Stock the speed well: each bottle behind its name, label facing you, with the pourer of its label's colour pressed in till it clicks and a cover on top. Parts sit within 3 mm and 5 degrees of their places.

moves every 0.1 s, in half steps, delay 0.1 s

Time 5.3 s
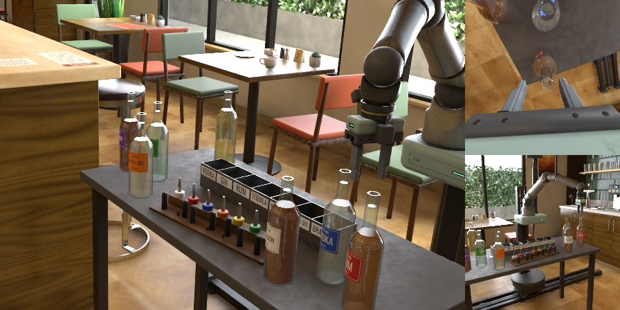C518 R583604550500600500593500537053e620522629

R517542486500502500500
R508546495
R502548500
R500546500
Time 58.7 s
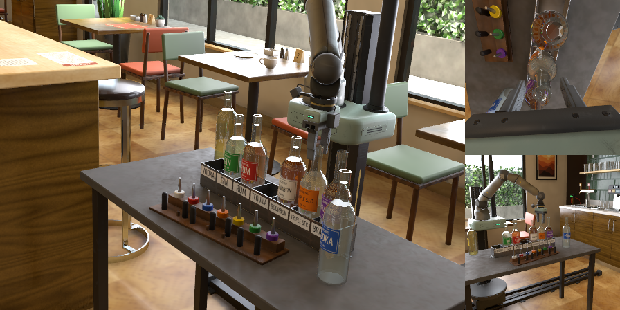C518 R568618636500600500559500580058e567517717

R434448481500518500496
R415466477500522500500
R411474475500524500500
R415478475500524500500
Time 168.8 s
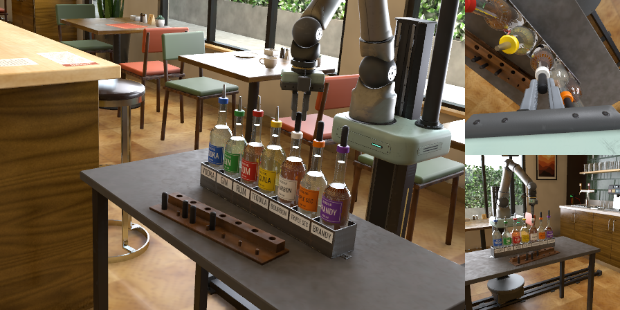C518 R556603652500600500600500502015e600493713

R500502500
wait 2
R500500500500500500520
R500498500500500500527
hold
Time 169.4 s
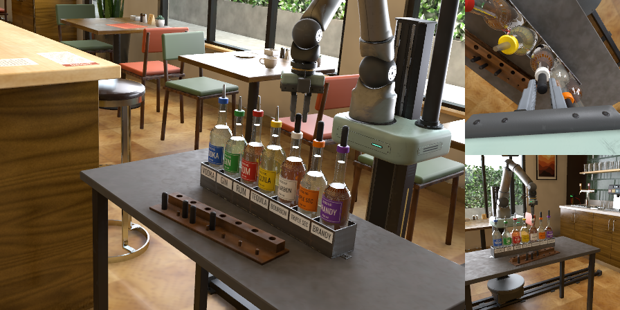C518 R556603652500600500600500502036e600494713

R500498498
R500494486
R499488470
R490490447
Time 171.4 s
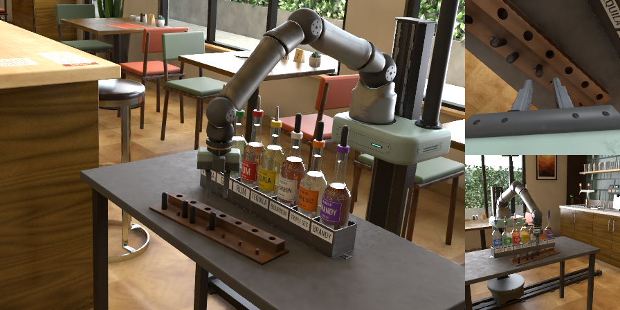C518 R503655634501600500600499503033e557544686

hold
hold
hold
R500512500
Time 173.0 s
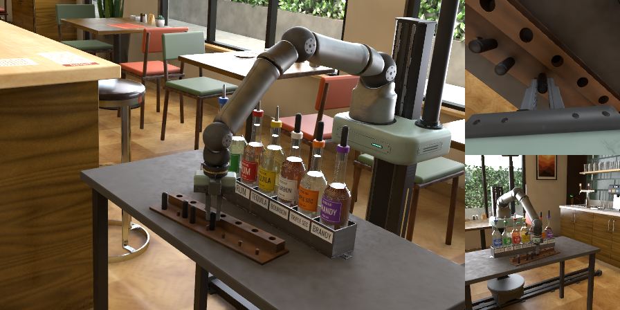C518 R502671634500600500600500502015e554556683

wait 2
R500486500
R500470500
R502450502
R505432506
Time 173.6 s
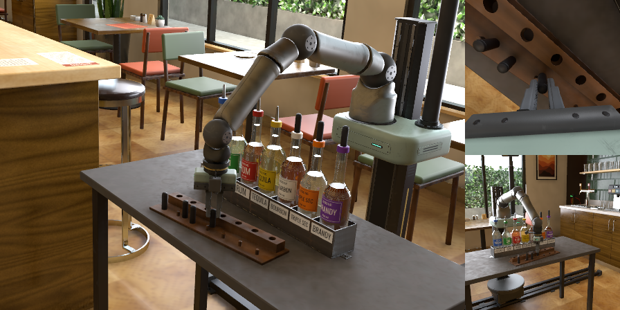C518 R502666634500600500600500502015e555551684

R516418514
R526412521
R531410527
R533410529e539418526
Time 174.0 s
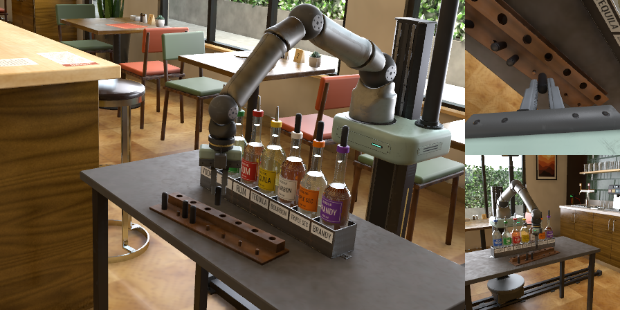C518 R506648638500600500600500502015e560534690

R533410529
R533408527
R531410527
R533410529
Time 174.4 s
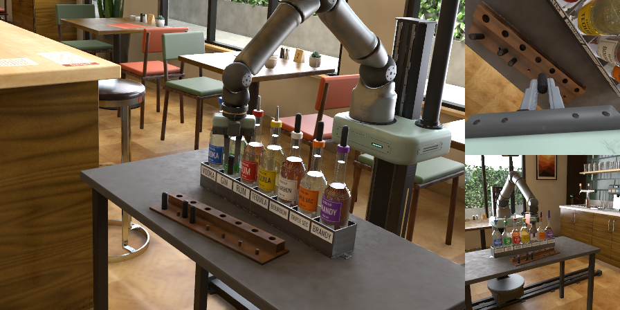C518 R513630643500600500600500502015e568521695

R533410529
R533410529
R533412529
R535414530
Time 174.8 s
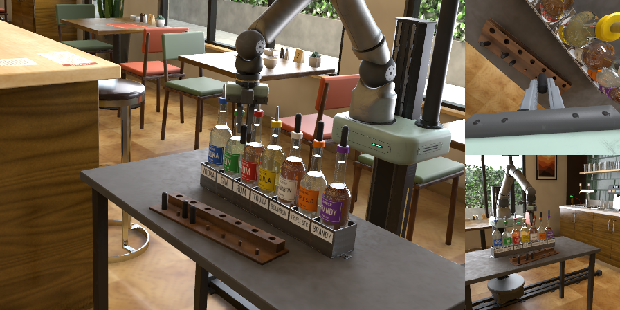C518 R521607650500600500600500502015e581504706

R540414532
R542416536
R547426541
R553438545
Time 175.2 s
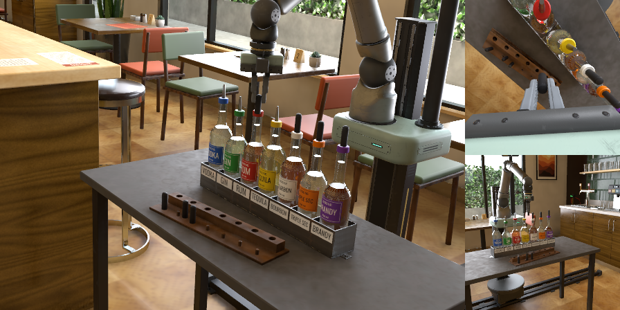C518 R529590657500600500600500502015e590496714

R555466546
R553494543
R531514527
R509522509
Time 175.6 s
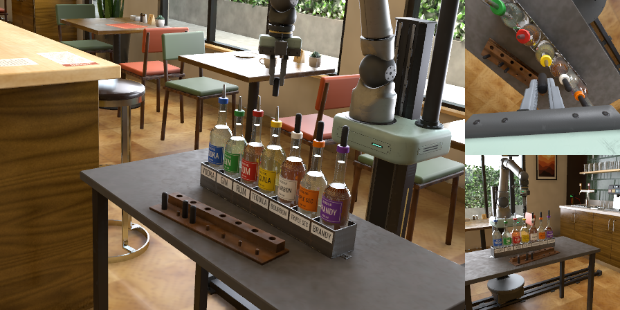C518 R541582667500600500600500502015e603490724

R500518500
hold
R500500500
hold
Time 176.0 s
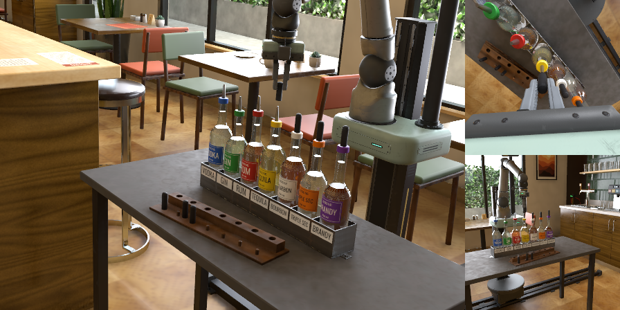C518 R542586668500600500600500502015e603490724

hold
hold
R500512500
R500524500
R500536500
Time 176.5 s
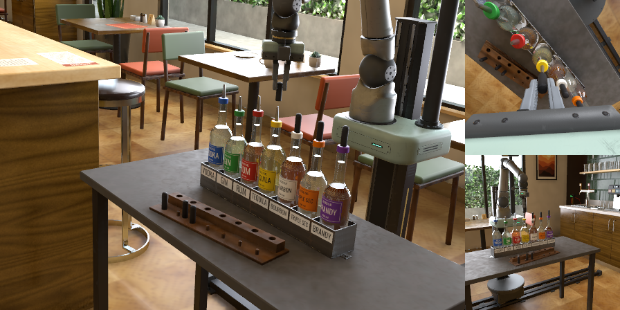C518 R542587668500600500600500502015e602490723

R500544500
R500546500
R500542500
R500532500
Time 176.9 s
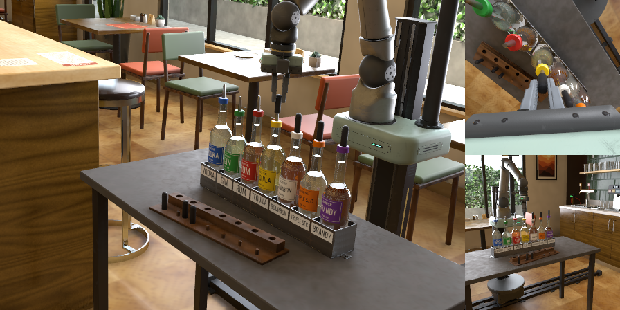C518 R542597668500600500600500502015e598492721

R500520500
R500510500
hold
hold
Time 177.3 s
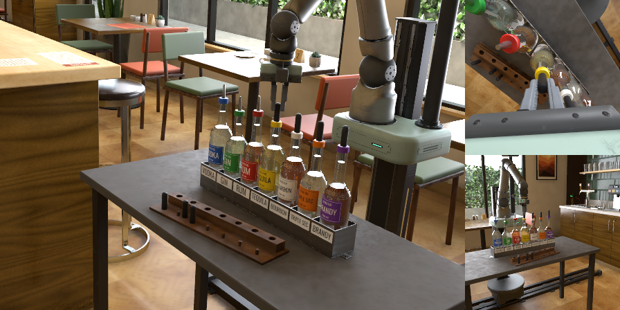C518 R542601668500600500600500502015e597492720

R500500500500500500520
R500500500500500500526
R500498500
R500498498
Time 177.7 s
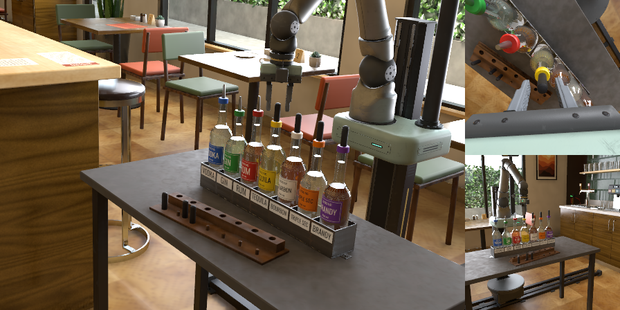C518 R542601668500600500600500502041e597492720

R501494488
R501490474
R495486450
R487490433500500500492
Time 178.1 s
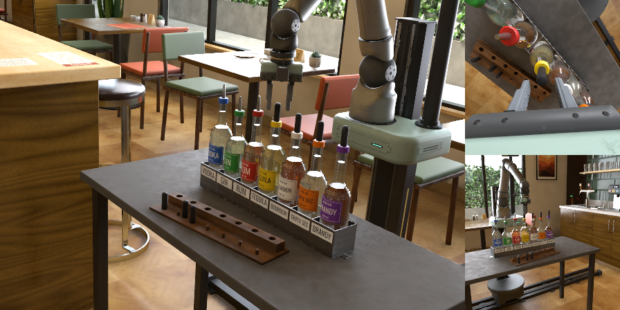C518 R542598662500600500600500502041e596493717

R464522444
R444554464
R433570479
R434574485
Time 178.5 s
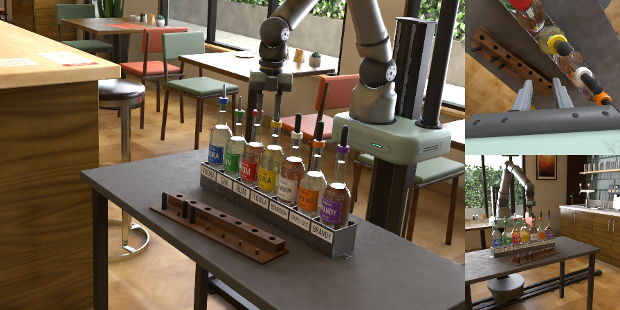C518 R531608653501600501600499502033e584501708

R434574485
R432574485
R432574485
R432574485
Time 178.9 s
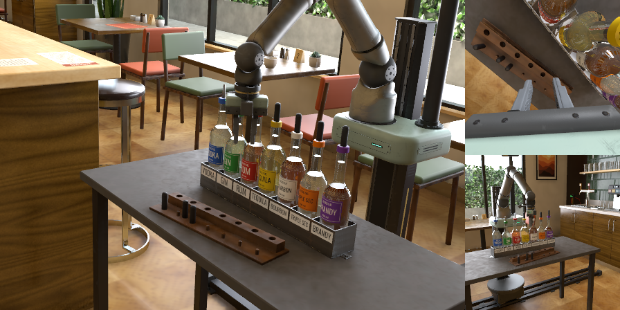C518 R518622650501600500600499502033e574511702

R434574487
R434574487
R432572485
R434572485
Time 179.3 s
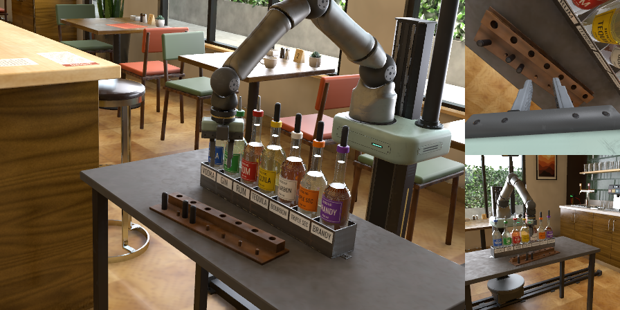C518 R501641646501600500600499502033e558532694

R436570487
R442562488
R459546492
R475528495
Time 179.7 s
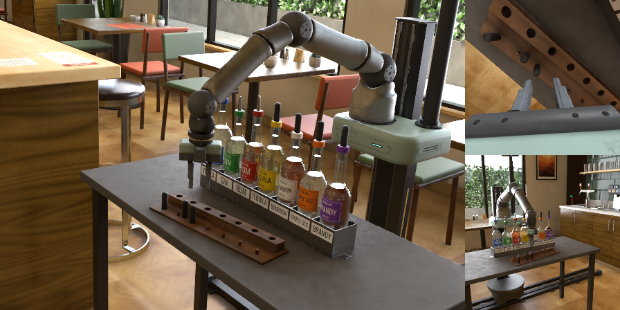C518 R490653643501600500600499502033e551547691

R488512497
hold
hold
hold
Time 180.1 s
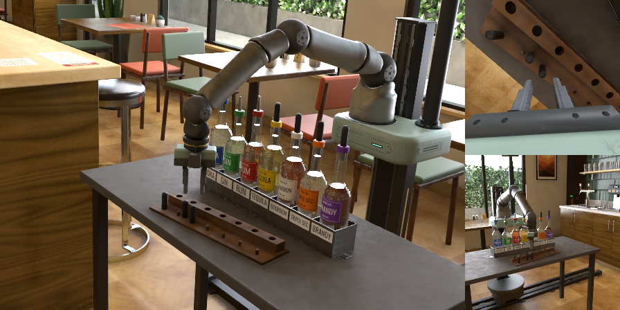C518 R488656643500600500600500502033e549552691

R500514500
R500530500
R500550498
R500560498500498502500
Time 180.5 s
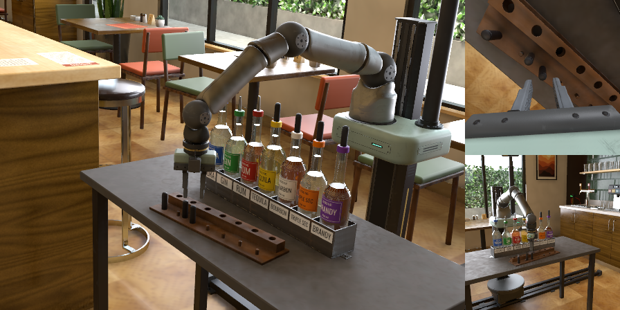C518 R488661643500600500600500502033e549554690

R500552500
R500536500500500500500
R500518500
hold
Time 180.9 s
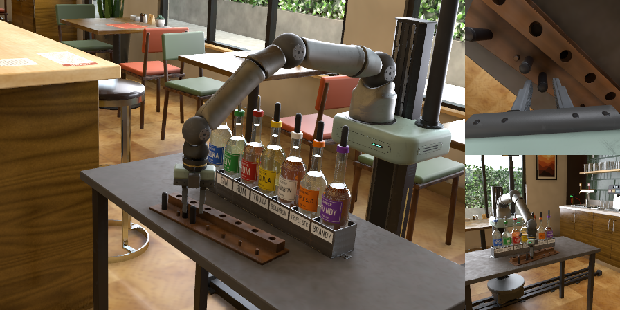C518 R488671643500600500600500503033e548563689

hold
R500500500500500500466
R500500500
hold
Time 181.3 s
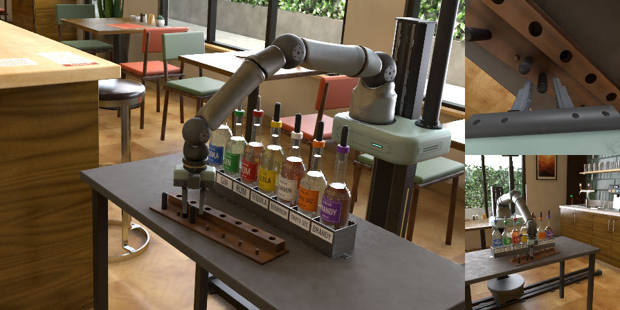C518 R488671643500600500600500503015e548562689

hold
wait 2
R500486500
R500468500
R502446504
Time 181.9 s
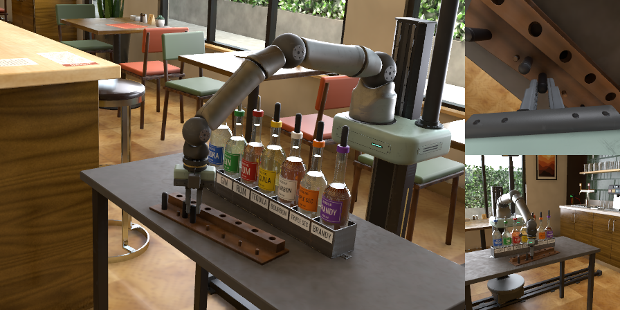C518 R488670643500600500600500503015e548561689

R507428507
R520414518
R529408529
R534406535
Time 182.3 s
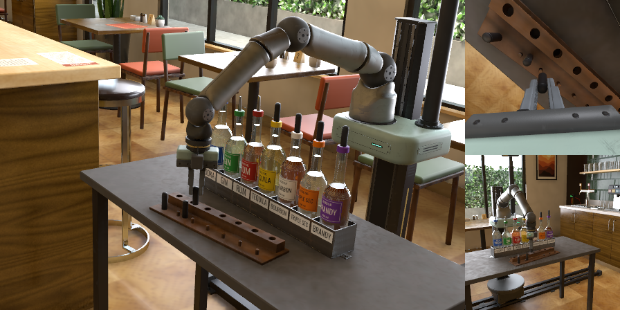C518 R490655645500600500600500503015e551548692

R534408535
R534408535
R534406535
R534406535
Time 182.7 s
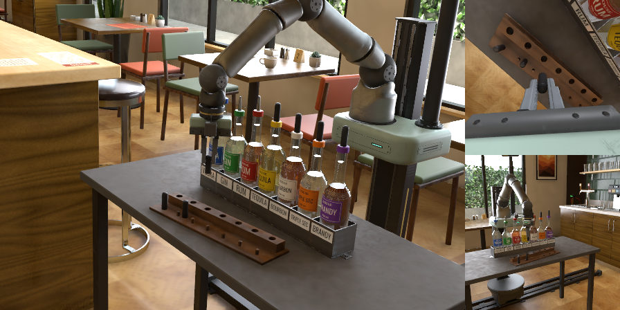C518 R498631653499600500600501503015e561523702

R534408533
R534408535
R536408536
R538408536
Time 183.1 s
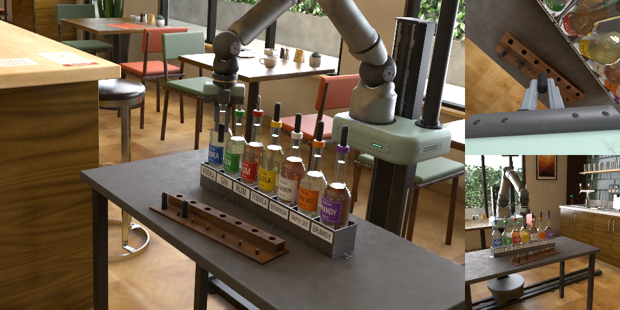C518 R505613660499600500600501502015e569511708

R536410536
R539412540
R543416544
R550424549
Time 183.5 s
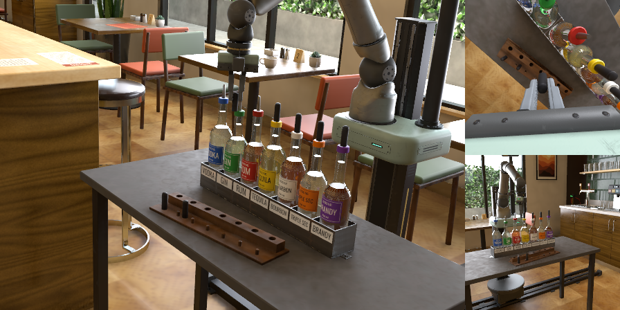C518 R515590670500600500600500503015e586497720

R554438555
R556466556
R554494553
R532514533
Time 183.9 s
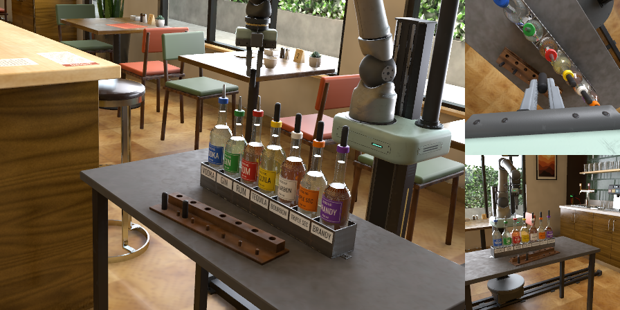C518 R526580680499600500600501503015e597491727

R509524511
R500518502
hold
R500500500
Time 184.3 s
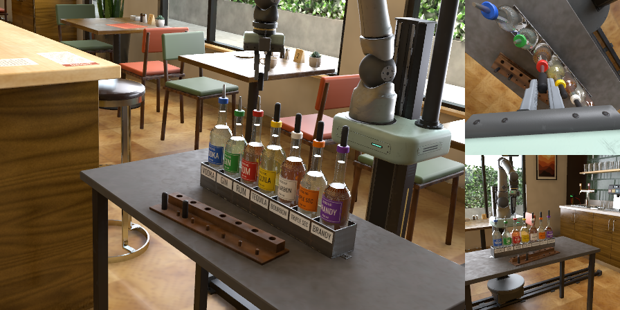C518 R530583685500600500600500503015e601490729

hold
hold
hold
R500510500
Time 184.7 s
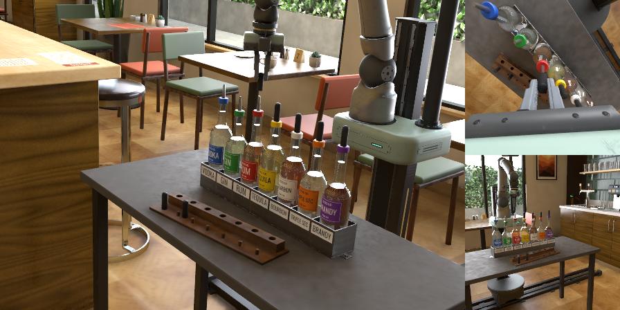C518 R530583685500600500600500503015e601490729

R500524500
R500536500
R500546500
R500546500
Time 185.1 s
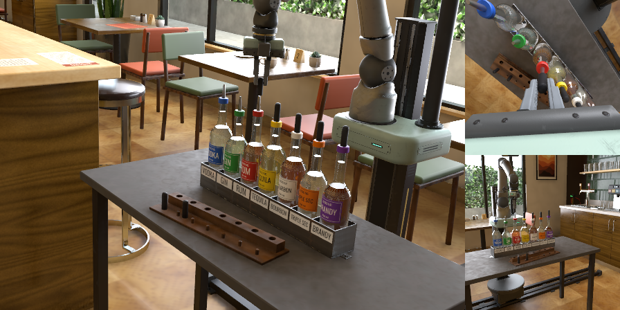C518 R530589685500600500600500503015e598491727

R500542500
R500532500
R500520500
hold
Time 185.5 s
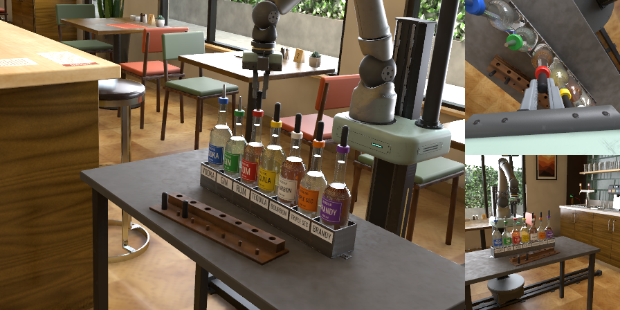C518 R530597685500600500600500503015e595492726

R500502500
hold
hold
R500500500500500500520
R500498500500500500527
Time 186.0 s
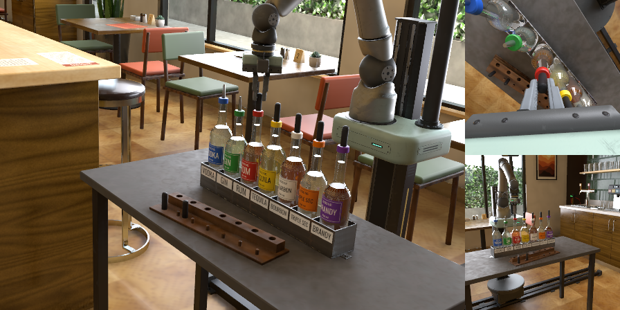C518 R530598685500600500600500503018e595492726

hold
R500498498
R499494488
R499490474
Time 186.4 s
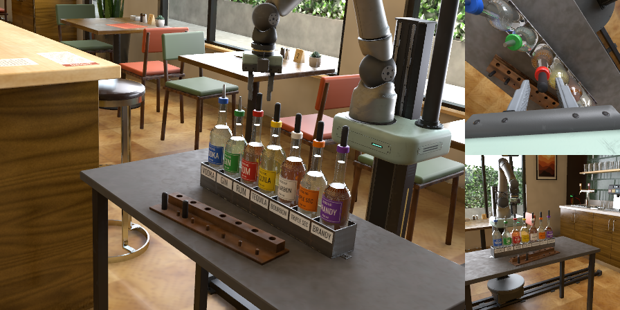C518 R530598684500600500600500503042e595492726

R497488450
R489490431500500500491
R469520437
R451556455
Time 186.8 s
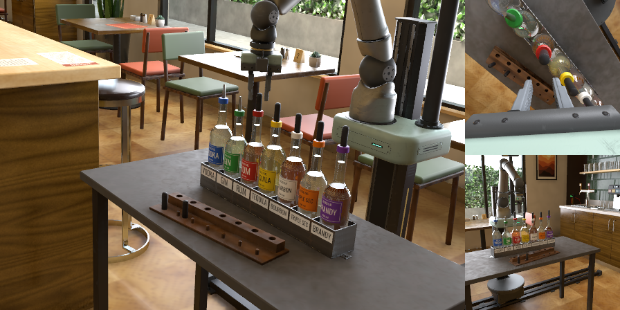C518 R526597671500600500600500503033e589495720

R442574468
R443576474
R443576476e439554460
R439578476e441558460
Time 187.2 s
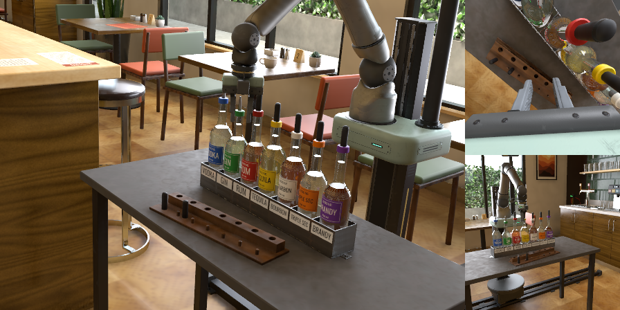C518 R513614664500600501600500502033e574507710

R441578474
R441576476
R439578476
R439578476
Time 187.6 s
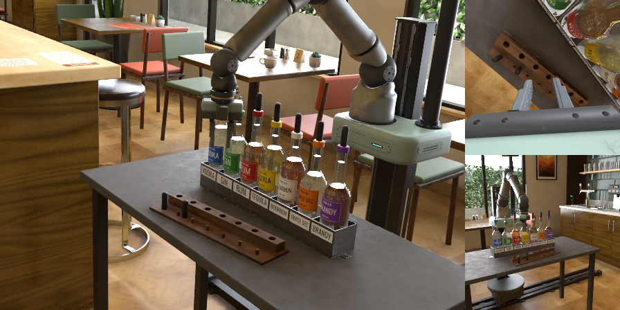C518 R502629659500600501600500503033e564518704

R441578476
R441576476
R443572478
R450564481
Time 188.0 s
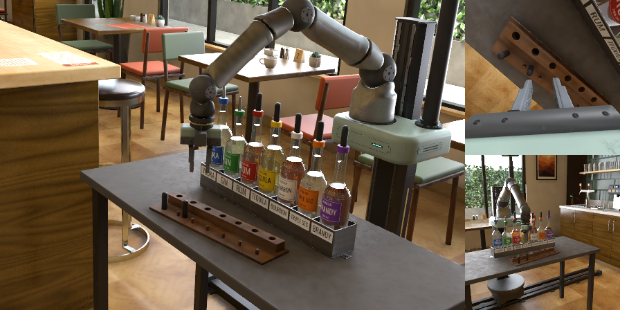C518 R489646654501600501600499502033e552537698

R462548486
R477530490
R489512495
hold
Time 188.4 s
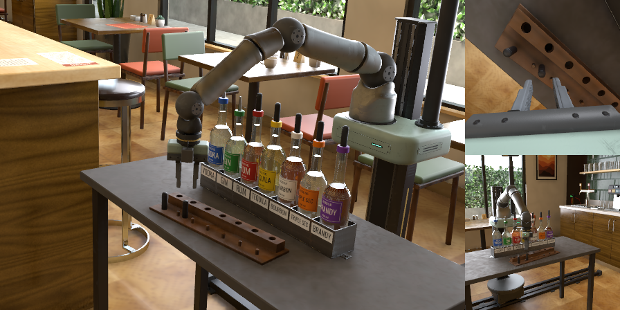C518 R482656651500600500600500502033e547552695

hold
hold
R500514500
R500530500
R500550500
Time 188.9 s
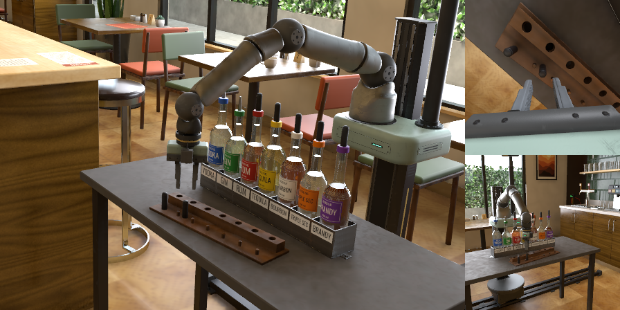C518 R482658651500600500600500502033e546554695

R500562500
R500554500
R500536500
R500516500
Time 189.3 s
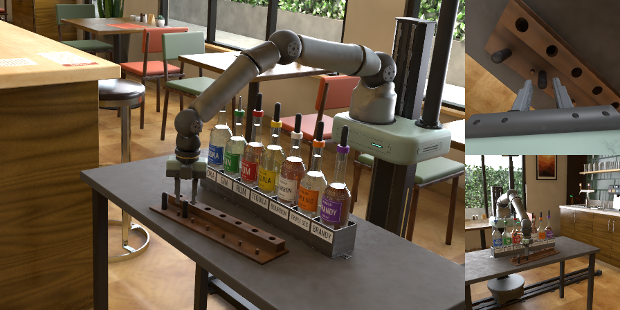C518 R482669651500600500600500502033e545562694

R500506500
hold
R500500500500500500466
hold
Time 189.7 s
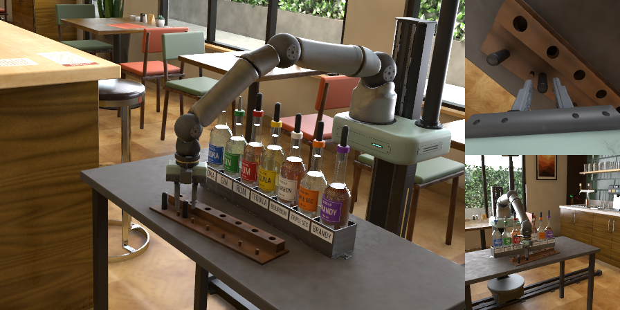C518 R482671651500600500600500502033e545563694

hold
hold
hold
hold
R500486500
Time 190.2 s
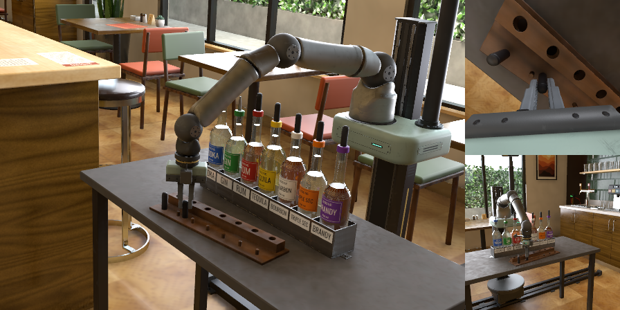C518 R482671651500600500600500502015e545563694

R500470502
R502448504
R505430508
R516418522
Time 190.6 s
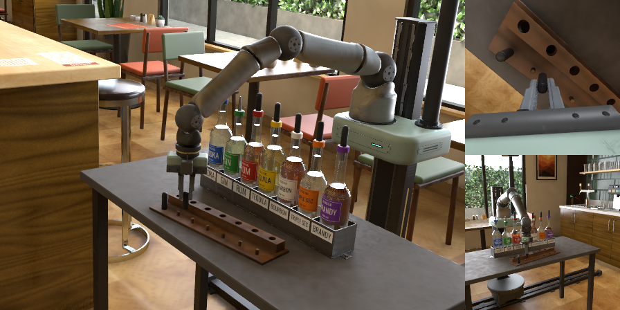C518 R482660652500600500600500502015e546554695

R526414535
R528412539
R529410541
R529410543
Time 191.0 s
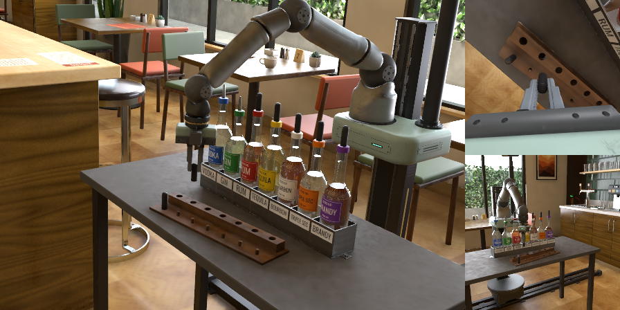C518 R487643659499600500600501502015e550538700

R529412541
R527412541
R529412541
R531412541
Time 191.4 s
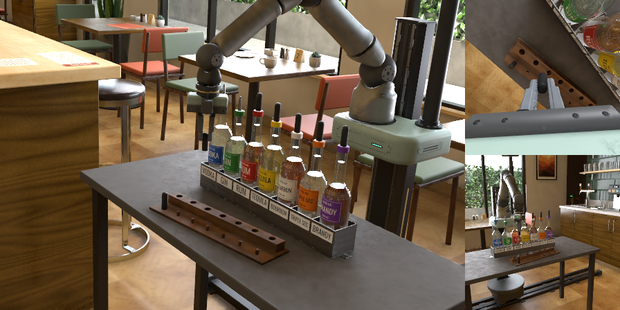C518 R495620670499600500600501502015e562517711

R531412543
R529412543
R531414545
R533418549
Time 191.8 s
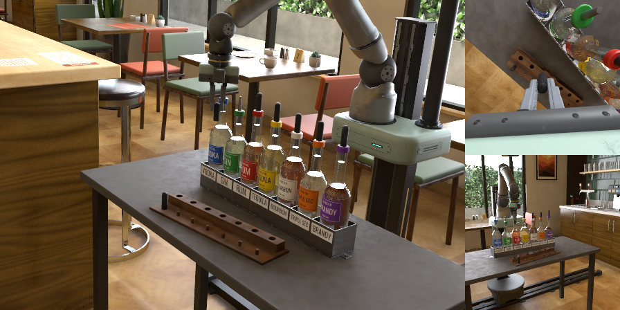C518 R501603678500600500600500502015e570507717

R536422552
R541432560
R545446566
R545472566
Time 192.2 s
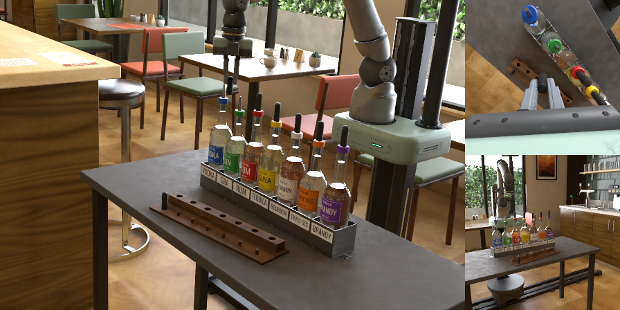C518 R509587691499600500600501503015e584496726

R541496560
R524514536
R507524511
R500518500
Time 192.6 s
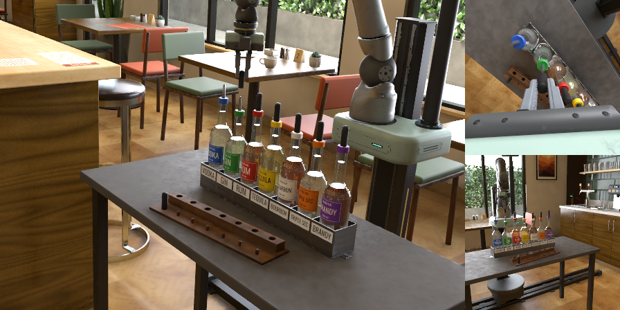C518 R517587701500600500600500502015e594491731

hold
hold
R500512498
R502526498
